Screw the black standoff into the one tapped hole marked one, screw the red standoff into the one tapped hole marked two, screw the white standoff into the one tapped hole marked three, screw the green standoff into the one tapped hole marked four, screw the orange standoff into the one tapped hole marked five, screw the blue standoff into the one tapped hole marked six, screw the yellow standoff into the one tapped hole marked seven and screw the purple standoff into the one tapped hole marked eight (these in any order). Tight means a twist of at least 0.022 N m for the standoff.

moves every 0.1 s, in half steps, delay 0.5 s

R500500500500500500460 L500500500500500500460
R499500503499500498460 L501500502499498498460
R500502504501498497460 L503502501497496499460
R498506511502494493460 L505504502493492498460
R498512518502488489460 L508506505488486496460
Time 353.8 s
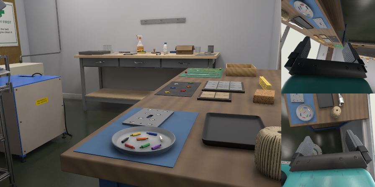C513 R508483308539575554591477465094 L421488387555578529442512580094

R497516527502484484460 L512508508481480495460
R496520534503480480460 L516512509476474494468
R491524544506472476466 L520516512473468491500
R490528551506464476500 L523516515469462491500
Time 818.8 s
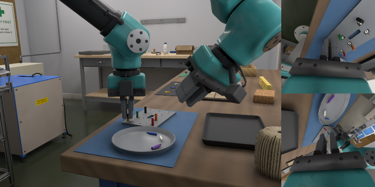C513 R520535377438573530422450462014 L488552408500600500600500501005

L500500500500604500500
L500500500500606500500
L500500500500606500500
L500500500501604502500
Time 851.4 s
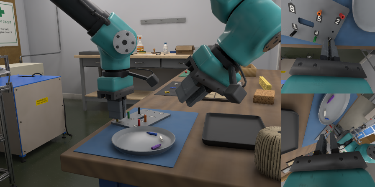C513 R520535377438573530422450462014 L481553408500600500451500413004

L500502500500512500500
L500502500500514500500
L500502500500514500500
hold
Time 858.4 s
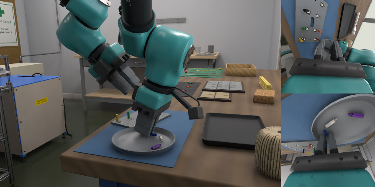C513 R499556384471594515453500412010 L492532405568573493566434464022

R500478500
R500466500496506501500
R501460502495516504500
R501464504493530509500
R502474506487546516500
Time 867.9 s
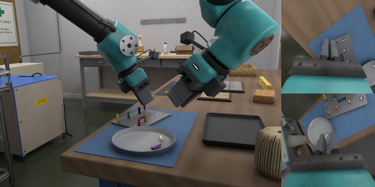C513 R517537381439573530565524572014 L502549434546587520541499409004

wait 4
L501502502500514506500
L502502499498530511500
L503502497497544510500
L504502494498556505500
L500502496498560494500
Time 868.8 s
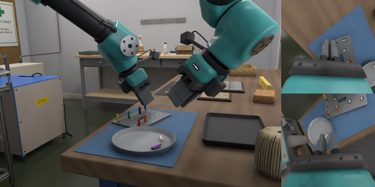C513 R517537381439573530565524572014 L502549434546586520541499409004

L496500495498560484500
L494500496498562479500
L496500495496566484500
L496500495498560494500
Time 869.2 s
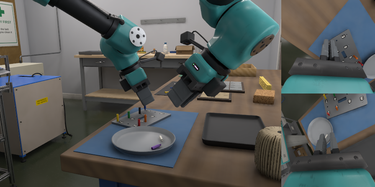C513 R517537381439573530565524572014 L503549434544590507516500401004

L499502496504548505500
L501500497505534509500
L502496499504516505500
L500492500
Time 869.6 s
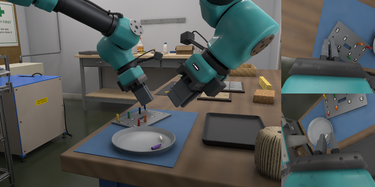C513 R517537381439573530565524572014 L502549432551585487476500403004

L500494500
hold
hold
hold
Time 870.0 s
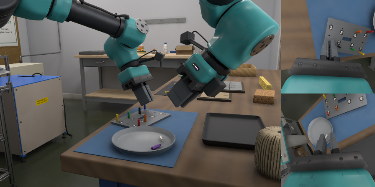C513 R517537381439573530565524572014 L502549431541586470442499419004

hold
L500502500
L500506500500500500510
L500506500500500500508
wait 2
L500500500500496500500
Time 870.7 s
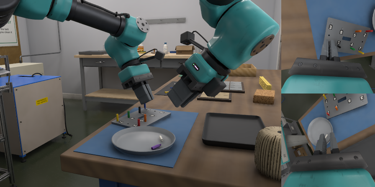C513 R517537381439573530565524572014 L502548431541587471441500419004

L501500502500482500500
L501500502501464502500
L501500504501446504500
L502502506503432507500
L500502504502430512500
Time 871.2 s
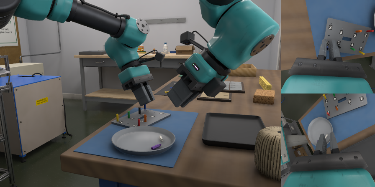C513 R517537381439573530565524572014 L502549431541587471441500419012

L498502505500434517500
L496502506500436522500
L497504503499436524500
L496506501493432526500
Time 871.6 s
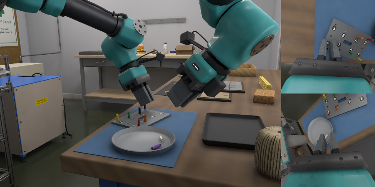C513 R517537381439573530565524572014 L502549432545587479458500409012

L496506501489428528500
L494506502485422527500
L493506498480410525500
L495504498477402519500
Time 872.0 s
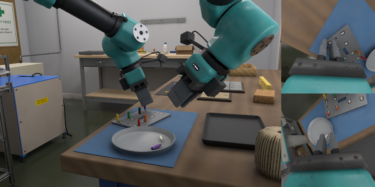C513 R517537381439573530565524572014 L502550433538592504514499401012

L499502496481400512500
L499504498490402506500
L500502500496402501500
L500500500500404500500
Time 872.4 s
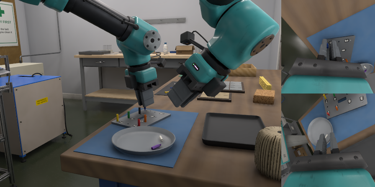C513 R517537381439573530565524572014 L501550434517598511557499418012

L500498500500402500500
L500500500500402500500
L500500500500402500500
L500500500500402500500
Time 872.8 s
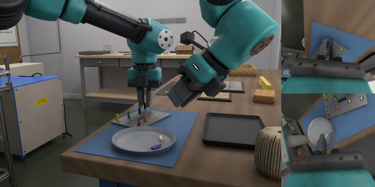C513 R517537381439573530565524572014 L500551433500600501599500487012

L500500500502404499500
L500500500502402499500
L500500500500402500500
L500500500500416500500
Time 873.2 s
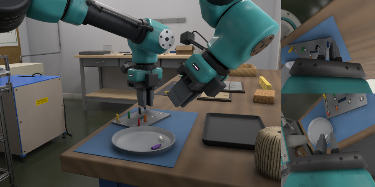C513 R517537381439573530565524572014 L500551433500600500582500557012

L500500500500436500500
L500500500500462500500
hold
hold
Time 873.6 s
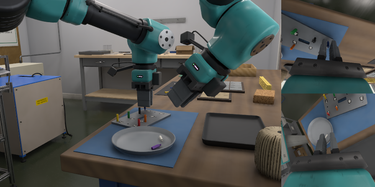C513 R517537381439573530565524572014 L500551433500600501521499598012

hold
hold
hold
hold
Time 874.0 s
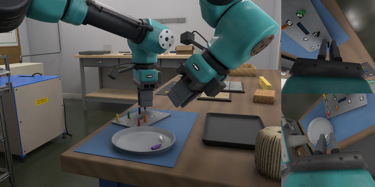C513 R517537381439573530565524572014 L500551433500600500475500597012

L498498501500502500496
L498498501500518500500
L500500500500542500500
L500502500500570500497
L500500500500594500500
L500500500500602500500
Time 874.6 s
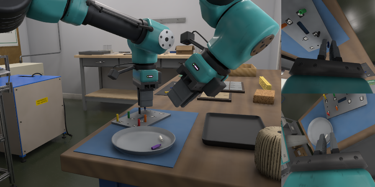C513 R517537381439573530565524572014 L500552433500600500472500596012

L501500502500606500500
L501500502500604500500
L500500500498604501504
L500500500498606501500
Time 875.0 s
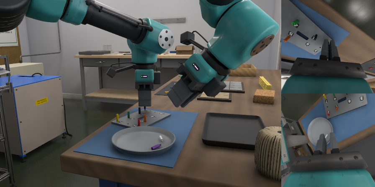C513 R517537381439573530565524572014 L500551433500600500503500600005

L500500500500604500500
L500500500500604500500
L500500500500606500500
L500500500500606500500
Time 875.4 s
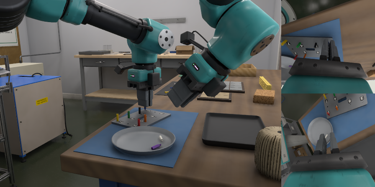C513 R517537381439573530565524572014 L500551433500600501572500569005

L500500500500606500500
L500500500498606501500
L500500500498604501500
L500500500500604500500
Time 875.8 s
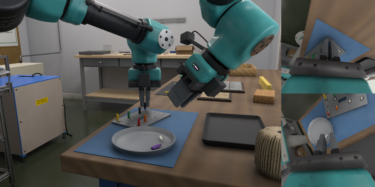C513 R517537381439573530565524572014 L500551433500600500599500487005

L500500500500604500500
L500500500500606500500
L500500500500604500500
L500500500500606500500
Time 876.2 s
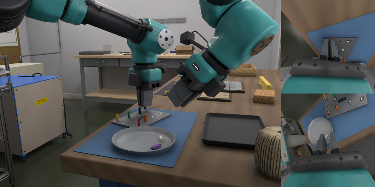C513 R517537381439573530565524572014 L500551433500600500559500419005

L500500500500604500500
L500500500500606500500
L500500500500604500500
L500500500500604500500
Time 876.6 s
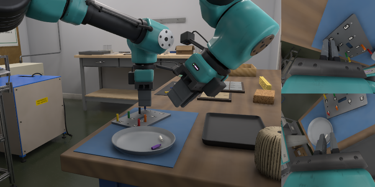C513 R517537381439573530565524572014 L500551433500600500494500400005

L500500500500604500500
L500500500500604500500
L500500500500604500500
L500500500500602500500
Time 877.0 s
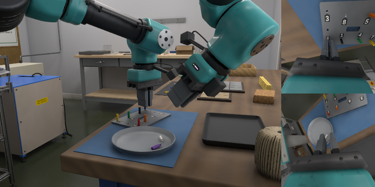C513 R517537381439573530565524572014 L500551433500600500424500435005

L500500500498588501500
L500500500500564500500
L500500500500536500500
L500500500500512500500
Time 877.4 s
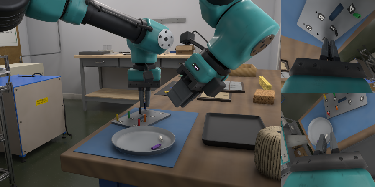C513 R517537381439573530565524572014 L500551433500600501402500519005

hold
L500500500500500500500
L500500500500500500510
L500500500500486500508
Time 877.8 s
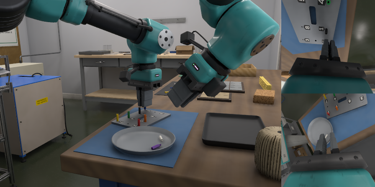C513 R517537381439573530565524572014 L500551433500600501428500569005

L500500500500466500500
L500500500500438500500
L500500500500414500500
L500500500500400500500
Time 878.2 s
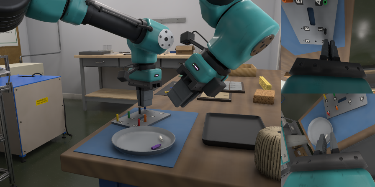C513 R517537381439573530565524572014 L500551433500600500430500571005

L500500500500394500500
L500500500500396500500
L500500500501394502500
L500500500501396502500
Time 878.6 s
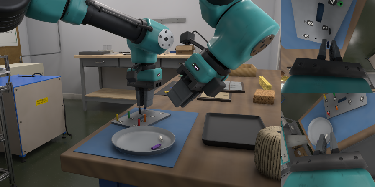C513 R517537381439573530565524572014 L500552433500600500410500543013

L500500500502396499500
L500500500502396499500
L500500500500394500500
L500502500500394500500
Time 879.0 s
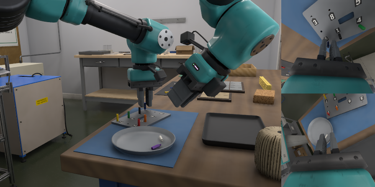C513 R517537381439573530565524572014 L500551433500600500403500476013

L500500500500396500500
L500500500500394500500
L500500500500394500500
L500500500500394500500
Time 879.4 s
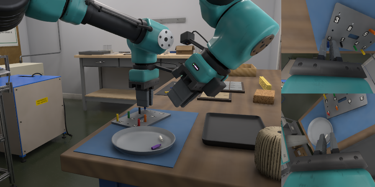C513 R517537381439573530565524572014 L499551433500600501449501414013

L500500500500394500500
L500500500502396499500
L500500500502396499500
L500500500500394500500
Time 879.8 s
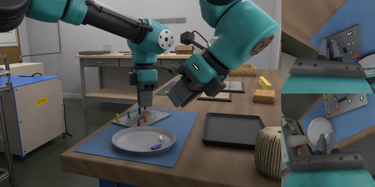C513 R517537381439573530565524572014 L500552433500600500527500404013

L500500500500394500500
L500500500500394500500
L500500500500396500500
L500500500500394500500
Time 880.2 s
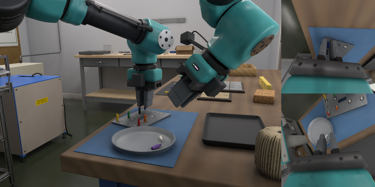C513 R517537381439573530565524572014 L500552433500600501592500461013

L500500500502394499500
L500500500502396499500
L500500500500396500500
L500500500500396500500
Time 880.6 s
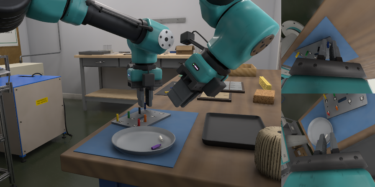C513 R517537381439573530565524572014 L500552433500600500592500538013

L500500500500406500500
L500500500500430500500
L500500500500464500496
L500500500500508500500
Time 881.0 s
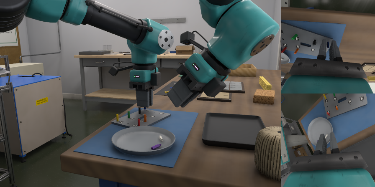C513 R517537381439573530565524572014 L500552433500600500537500593013

L500500500500548500500
L500500500500580500497
L500500500500598500500
L500500500500606500500
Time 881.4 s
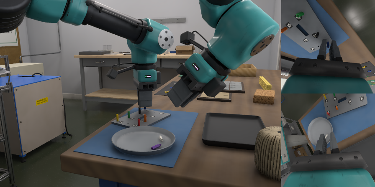C513 R517537381439573530565524572014 L500552433500600500477500597013

L500500500500604500500
L500500500500606500500
L500500500500606500500
L500500500498606501500
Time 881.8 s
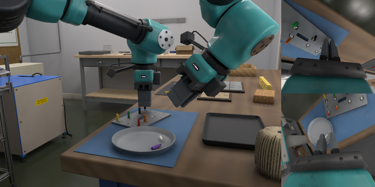C513 R517537381439573530565524572014 L499552433500600500519500598005

L500500500498604501500
L500500500500606500500
L500500500500606500500
L500500500500604500500
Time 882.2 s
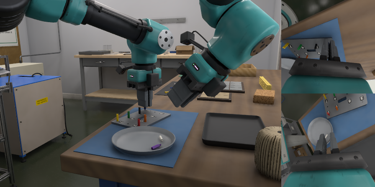C513 R517537381439573530565524572014 L500552433500600501584500555005

L500500500500606500500
L500500500500604500500
L500500500500604500500
L500500500500604500500
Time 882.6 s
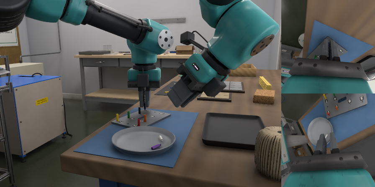C513 R517537381439573530565524572014 L500552433500600500599500488004

L500500500501606502500
L500500500501604502500
L500500500500604500500
L500500500498604501500
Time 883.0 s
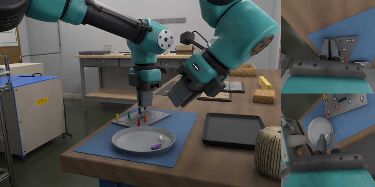C513 R517537381439573530565524572014 L500552433500600500553500415004

L500500500500606500500
L500500500500606500500
L500500500500604500500
L500500500500606500500
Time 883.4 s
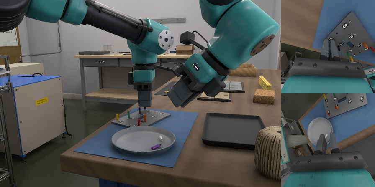C513 R517537381439573530565524572014 L500552433500600501477501403004

L500500500500604500500
L500500500500606500500
L500500500500606500500
L502500499498598501500
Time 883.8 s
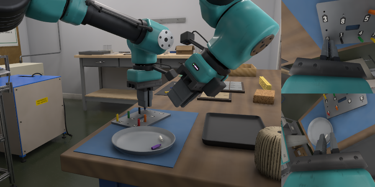C513 R517537381439573530565524572014 L499552433500600500420500441004

L502500499498576501500
L500500500500552500500
L500500500500526500500
hold
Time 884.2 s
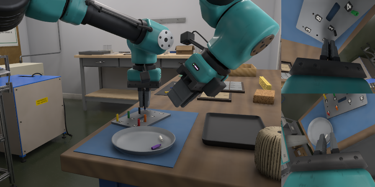C513 R517537381439573530565524572014 L499552433500600501401500517004

hold
L500500500499480498510
L500500500499456498508
L500500500502430499500
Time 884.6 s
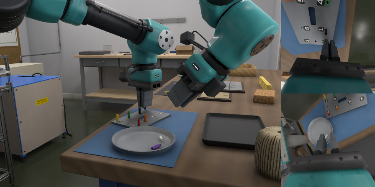C513 R517537381439573530565524572014 L500552433500600500429499570004

L500500500501408502500
L500498500500396500500
L500500500500396500500
L500500500500394500500
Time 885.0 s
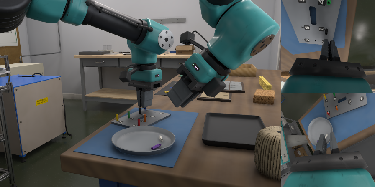C513 R517537381439573530565524572014 L500552433500600500423500564010

L500502500500394500500
L500500500500394500500
L500500500501396502500
L500500500501398502500
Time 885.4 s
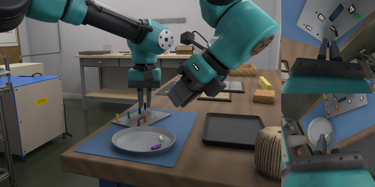C513 R517537381439573530565524572014 L500552433500600500400500499012

L500500500502396499500
L500500500502394499500
L500500500500394500500
L500500500500396500500
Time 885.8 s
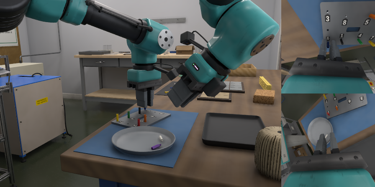C513 R517537381439573530565524572014 L500552433500600500431500427012

L500500500500396500500
L500500500500394500500
L500500500500394500500
L500500500500396500500
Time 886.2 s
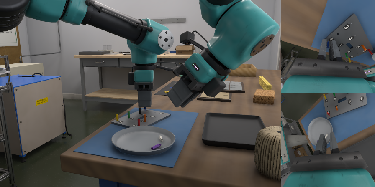C513 R517537381439573530565524572014 L500552433500600501504501400012

L500500500502394499500
L500500500502394499500
L500498500500394500500
L500500500500396500500
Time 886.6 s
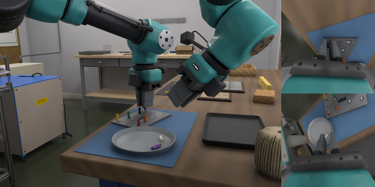C513 R517537381439573530565524572014 L500552433500600500574500433012

L500500500500394500500
L500500500500396500500
L500500500502396499500
L500500500502396499500
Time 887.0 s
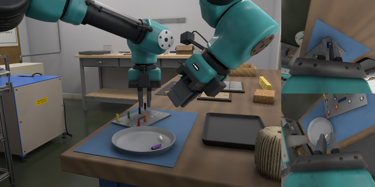C513 R517537381439573530565524572014 L500552433500600501600500506012

L500500500500396500500
L500500500500396500500
L500500500500412500500
L500500500500440500496
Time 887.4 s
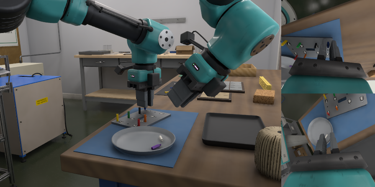C513 R517537381439573530565524572014 L500552433500600500572500569012

L500502500500480500500
L500500500500520500497
L500500500500558500497
L500500500500588500500
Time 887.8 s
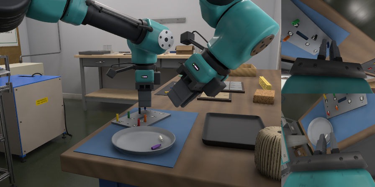C513 R517537381439573530565524572014 L500552433500600500493500600012

L500500500500600500500
L500500500500604500500
L500500500500604500504
L500500500500606500500
